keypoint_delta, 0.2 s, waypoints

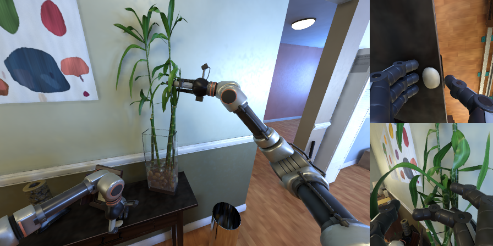R -38 16 583, -93 -10 35, 34 10 94, 25, tips 0 -60 145, 23 38 146, 0 -17 119, -23 38 147. L -314 631 396, -8 100 4, 8 5 -100, 41, tips 0 30 145, 23 -29 147, 0 -28 147, -23 -28 147. Base. Head -16 19. Camera 1409, 0 33 95, 100 0 0

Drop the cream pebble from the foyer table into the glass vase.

R527505501499496494501497502t500500500i500500500m500500500r500499499 L496502499505500510506500493t500495500i500504500m500505500r500505500 B500500500 E501500
